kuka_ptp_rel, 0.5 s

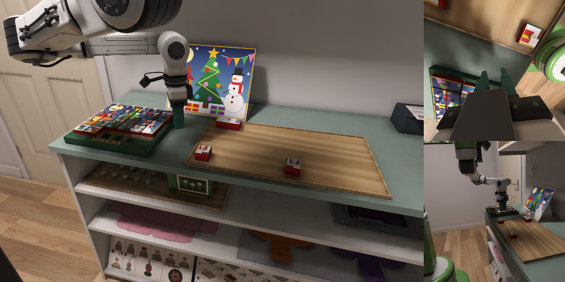R joints -81 75 109 132 -66 -87 5, 587 60 88, 0 0 -100, -87 -50 0, 30. Torso joints 454. Base. Camera -86 -238 467, 82 23 -52, 27 -96 0

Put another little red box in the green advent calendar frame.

PTP_REL {A1 14.23, A2 -4.26, A3 4.41, A4 6.46, A5 5.88, A6 -3.77, A7 -1.39}
